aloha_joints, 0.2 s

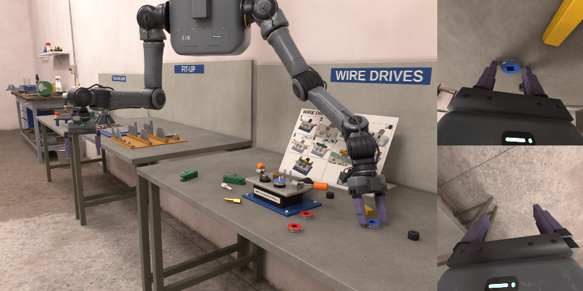R joints -2 0 16 102 10 -98 113, 406 -366 137, 4 1 -100, 65 -76 2, 94. L joints 13 29 20 44 -26 -39 26, 467 637 20, 35 19 -92, -48 88 0, 54. Torso joints 632. Base. Camera 1501 505 442, -93 -29 -21, -30 95 -1
[0.220, 0.513, 0.352, 0.761, -0.450, -0.678, 0.462, 0.58, -0.038, -0.006, 0.288, 1.780, 0.175, -1.710, 1.968, 1.00, 0.632, 0.000, 0.000, 0.000]

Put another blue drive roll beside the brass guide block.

[0.220, 0.513, 0.352, 0.760, -0.450, -0.676, 0.461, 0.15, -0.038, -0.006, 0.288, 1.780, 0.175, -1.711, 1.968, 1.00, 0.632, 0.000, 0.000, 0.000]
